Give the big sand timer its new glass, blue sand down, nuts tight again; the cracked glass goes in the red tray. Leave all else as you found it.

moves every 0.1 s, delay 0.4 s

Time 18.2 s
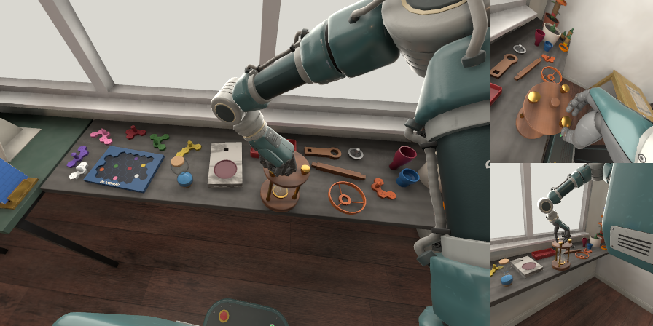C553 R523619331500600500594500465031t515524624i524570625m506570625r490541566l479539559e546517301

hold
hold
hold
R500499500
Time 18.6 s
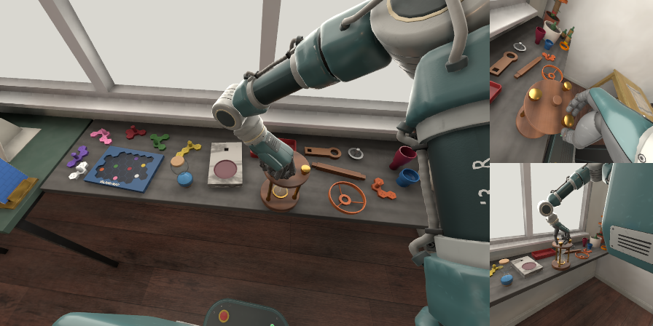C553 R523621331500600500594499465032t515523624i524570625m506570625r490541566l479539560e545518302

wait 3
Rt500505500i500495500m500495500
R499500499500499500500
Ri500495500m500495500
R499500499500498500500t500499500i500495500m500495500
R499500499501496500500i500495500m500495500
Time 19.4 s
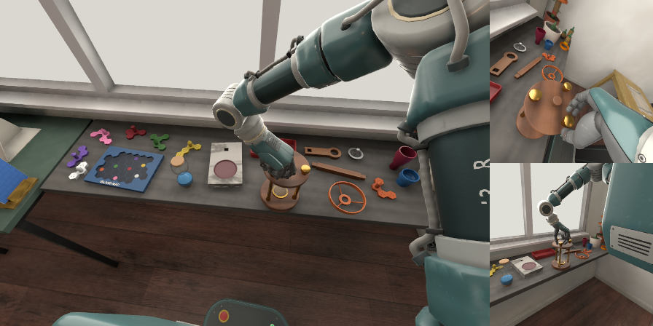C553 R523621331500600500594500465030t515524624i524569625m506569625r490541566l479539560e546518302

R499500498501492500500i500495500m500495500
R499499499500484500500t500503499i500498499m500499499l500500499
R498500499500475500500t501509498i499497498m500497498r500500499l500500498
R499500500500467499500t501514497i499494498m500495498r500500497l501500497
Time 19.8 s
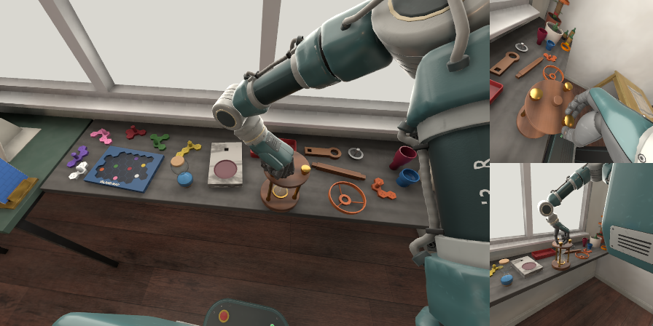C553 R523621331500600500595500468022t515526624i524562626m506563626r490541566l479539560e545518301

R499500500500459499500t500514497i499493498m500494498
R500500500501455499500i499492498r500500497l501501497
R500500499501454499500m500494497r500500497
R500500500500454499500l500500498
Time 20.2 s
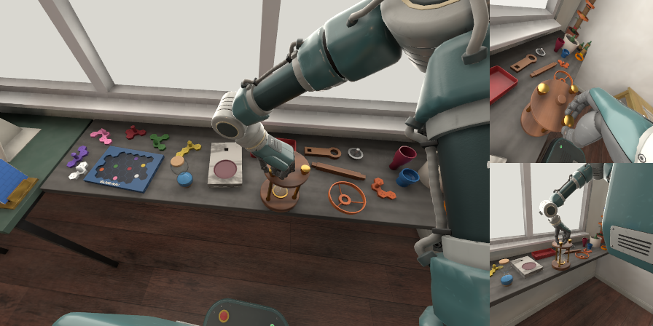C553 R523621331500600500600500503019t516527624i524562625m506561625r490541565l479539558e546514300

R500500500500453499500r500500497l500500498
R501500500501453499500
R501500500501454499500r500501497l500501498
R501500500500454499500
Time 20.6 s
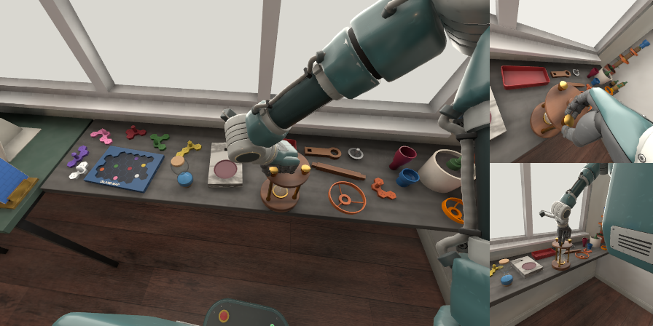C553 R523621331500600500575500566018t516528624i524561625m506561625r490541561l479540555e552508296

R501501500500454499500
R502500500500454500500t499514496m500495498r499501498l500501498
R502500500500454500500
R502501500500454499500
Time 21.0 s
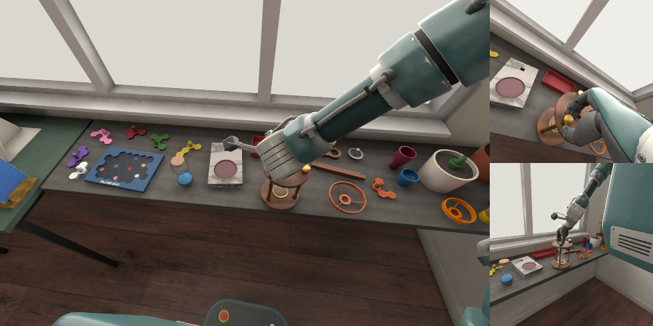C553 R522621331500600499514501599018t516528624i524561625m506561625r491541558l479540553e567507291

R500500499498462504500
R501500501500471502500t498512497i498490497m500493497r500501500
R501500502503484499500
R501500502503495498500
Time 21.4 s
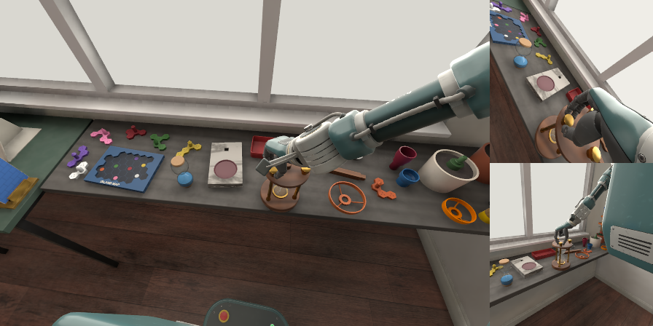C553 R522621331501600499446501584018t516529624i524563626m506562625r490542556l478541551e584510284

hold
hold
R501500502499503500500t499511497i498492497m499494498e506506500
R501500501499504500500t499505499i499496499m500497499e509509499
